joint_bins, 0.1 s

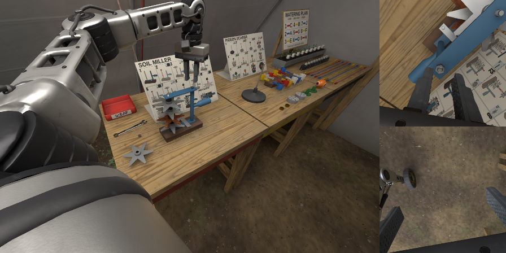R joints 105 15 72 110 71 97 52, 160 -554 1090, 0 0 -100, 0 -100 0, 110. L joints 107 56 -101 68 -83 97 -152, 508 420 1053, -1 0 -100, -27 96 1, 26. Torso joints 420. Base. Head 42 43. Camera 101 55 1299, 54 50 -68, 68 -74 0

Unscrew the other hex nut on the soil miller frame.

128 128 128 128 128 128 128 255 127 128 128 130 128 126 128 61 128 128 128 128 128 128
